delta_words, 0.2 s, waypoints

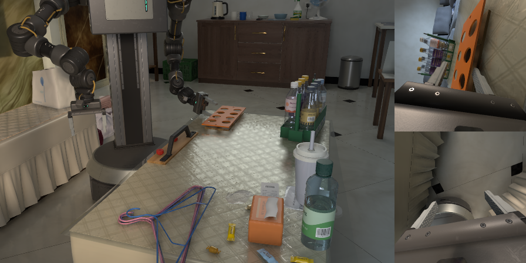R -433 484 1369, 0 100 0, -96 0 -29, 110. L 78 535 1814, 69 20 -70, -20 98 8, 60. Base. Camera 584, 0 34 94, 100 1 0

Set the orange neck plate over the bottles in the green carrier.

R right 0 L right 0 close 40 B500500500
